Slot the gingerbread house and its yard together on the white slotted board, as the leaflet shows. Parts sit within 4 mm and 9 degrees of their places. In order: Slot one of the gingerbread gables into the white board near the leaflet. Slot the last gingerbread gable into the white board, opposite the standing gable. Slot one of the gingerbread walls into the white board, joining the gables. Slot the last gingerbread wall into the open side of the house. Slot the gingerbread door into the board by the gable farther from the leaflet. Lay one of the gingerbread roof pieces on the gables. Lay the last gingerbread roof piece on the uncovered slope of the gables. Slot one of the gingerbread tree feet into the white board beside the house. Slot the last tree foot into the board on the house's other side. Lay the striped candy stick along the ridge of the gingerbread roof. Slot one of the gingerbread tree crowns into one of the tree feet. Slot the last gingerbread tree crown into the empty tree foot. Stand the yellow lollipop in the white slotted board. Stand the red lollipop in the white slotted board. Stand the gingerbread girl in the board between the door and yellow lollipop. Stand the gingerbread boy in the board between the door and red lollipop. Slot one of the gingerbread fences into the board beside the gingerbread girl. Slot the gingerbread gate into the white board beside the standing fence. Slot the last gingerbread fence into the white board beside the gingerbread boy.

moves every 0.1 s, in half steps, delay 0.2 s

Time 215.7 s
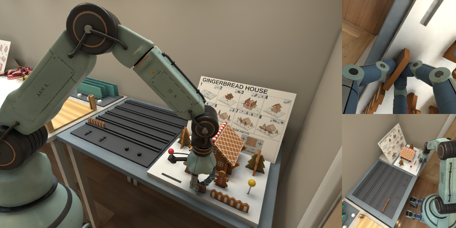C530 R526635364499600497552503586003t500486646i506505643m494505643e460517370

hold
R500498500t500511495i490493494m509493494
Rt500504498i497497498m503498498
R501498502t500499500i501501500m499501500
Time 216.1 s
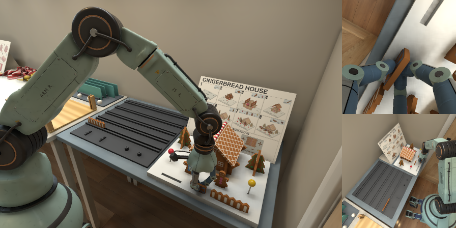C530 R526635364498600495552505586004t500486646i506505644m494505643e461517371

R500494500t500497500i503502500m497502500
R500480500t500495500i504502500m496502500
R498466501t500485500i515507502m485507502
R494464502i515507502m485507502
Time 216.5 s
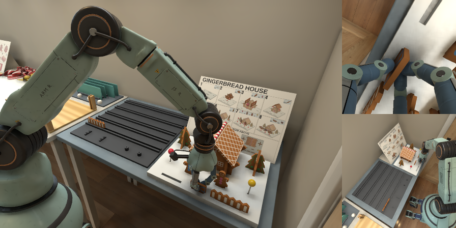C530 R526633364498600495551505586010t500483646i508507644m492507643e460516371

R485468506t500491500i514506502m486506502
R461472514
R432474525m496502501
R412480534m498501501
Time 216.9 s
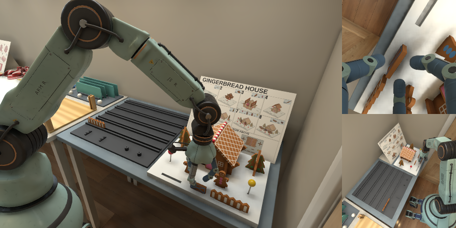C530 R522626366498600495551505586040t500470646i523514646m477514646e454511371

R404484541502500499500
R401486549i501501500
R400488552
R403490555
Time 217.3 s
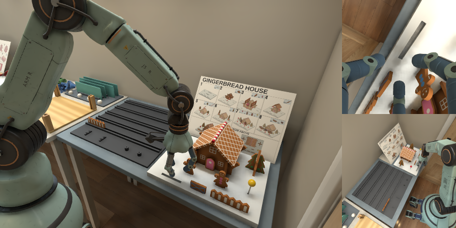C530 R502622375499600496551504586042t500470646i525514646m475515647e437502375

R408492557503498501500
R410492563
R414494568
R414494574
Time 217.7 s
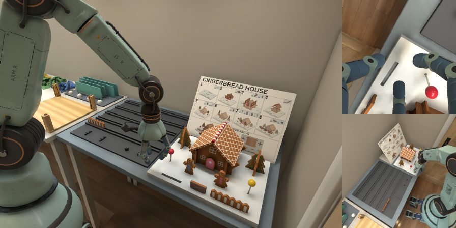C530 R481620387500600496551503586043t500470646i525515646m475515647e422496377

R418494577503500501500
R421494580
R425496581
R427498584503500503500
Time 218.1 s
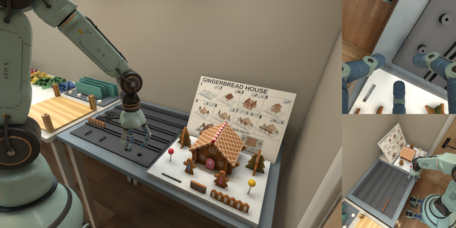C530 R463619403500600496551503586043t500470646i525515646m475515647e411493377

R429498586
R430500588504498501500
R431502589
R431502591
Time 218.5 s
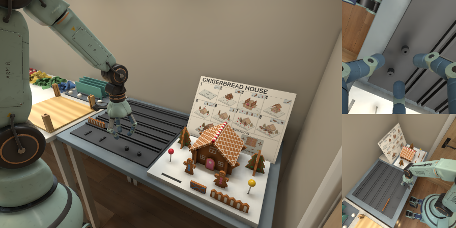C530 R447619421500600497550502586043t500470646i525515646m475515647e408493378

R431504591
R429508590503500501500
R428510588504500501500
R425514587
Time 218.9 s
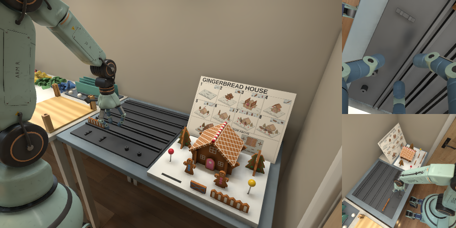C530 R432620440501600498550501587043t500470646i525515646m475515647e408495385

R426518583
R423524581
R425526574
R438524559
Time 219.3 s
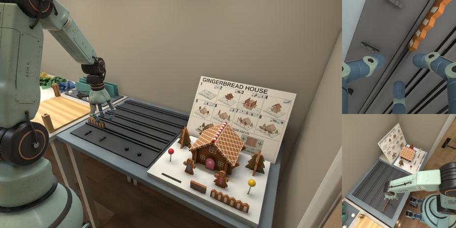C530 R416623458501600499550501587043t500470646i525515646m475515647e407500397

R453518541
R474510522
R492504507
R501502502503500501500
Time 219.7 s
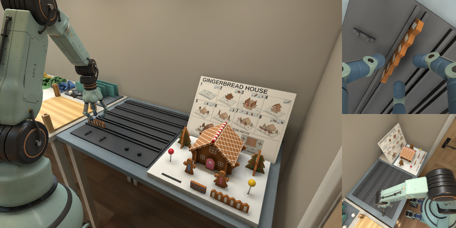C530 R406627467501600499550500587043t500470646i525515646m475515647e404504405

hold
R500500500
R500502500t500505500i496497500m505497500
R500516500t500511500i491494500m510494500
R500530500t500511500i491494500m510494500
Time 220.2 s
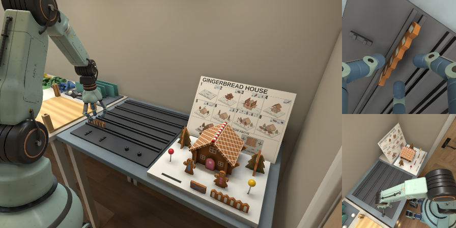C530 R406627467500600500550500587043t500470646i525515646m475515647e404504405

R498536501t500511500i490494500m511494500
R497534499t500508500i492496500m504497499
R499520498t500504499i494497498m506496497
Rt500503500i497498500m504497500
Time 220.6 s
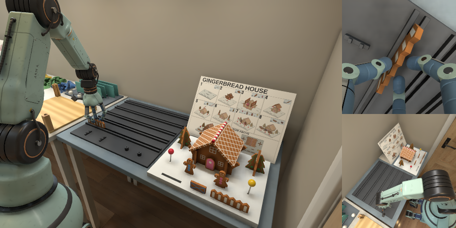C530 R406633467500600500550500587018t500483646i516509647m486509647e404507409

R500500500t500503498i496497497m505497498
Rt500510495i489493494m511494494
Rt500516491i482489488m517490488
Ri484490490m515489489
